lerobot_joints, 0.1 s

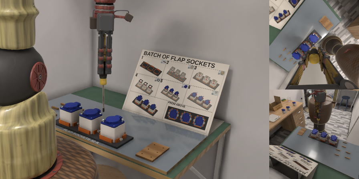R joints -20 0 30 98 0 52 -117, 504 170 288, 0 -1 -100, -68 -73 1, 31. Torso joints 280. Camera -309 -507 559, 79 53 -31, 57 -82 5
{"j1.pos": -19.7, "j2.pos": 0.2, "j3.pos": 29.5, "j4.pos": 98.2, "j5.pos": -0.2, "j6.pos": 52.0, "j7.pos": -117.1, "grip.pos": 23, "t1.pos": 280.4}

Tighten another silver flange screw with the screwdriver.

{"j1.pos": -19.7, "j2.pos": 0.4, "j3.pos": 29.7, "j4.pos": 98.2, "j5.pos": -0.3, "j6.pos": 51.7, "j7.pos": -124.1, "grip.pos": 16, "t1.pos": 280.4}
